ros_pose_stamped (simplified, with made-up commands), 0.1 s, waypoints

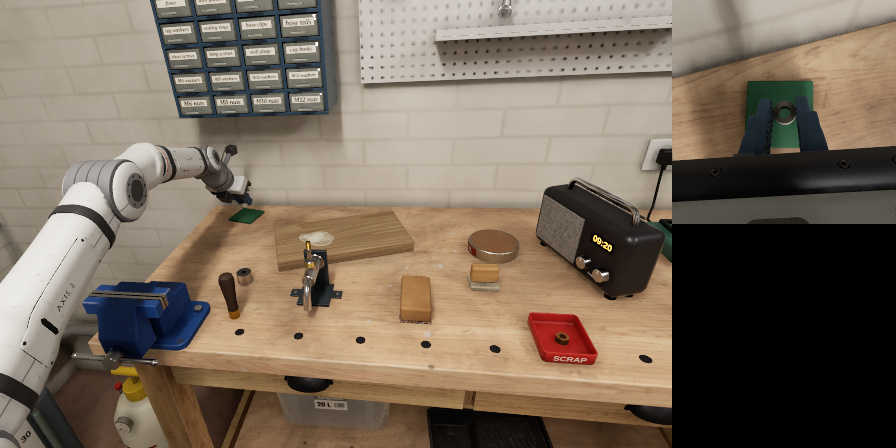R 923 -169 63, 59 -25 -77, -40 -92 0, 20. Camera -171 -385 550, 88 -4 -48, -8 -99 -6
pose: {position: {x: 0.9228, y: -0.1694, z: 0.0630}, orientation: {x: 0.920, y: -0.192, z: 0.335, w: 0.068}}
gripper: {position: 0.0203}

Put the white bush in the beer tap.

pose: {position: {x: 0.7876, y: -0.2305, z: 0.1416}, orientation: {x: 0.893, y: -0.316, z: 0.303, w: 0.104}}
gripper: {position: 0.0097}
